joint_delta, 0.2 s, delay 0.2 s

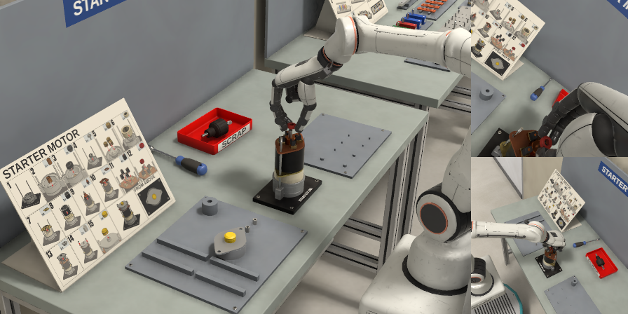R joints 20 -20 121 3 52 -42, 501 -91 210, 0 0 -100, 100 0 0, 14, tips 22 48 176, 34 84 178, 9 83 178, -15 60 82, -31 58 75. Torso joints 437. Base. Camera -232 1410 1109, 44 -74 -51, -86 -52 0

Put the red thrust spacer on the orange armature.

R499502510507486500487t500504499i499497499m500498499r500500499l501500500 B500500500
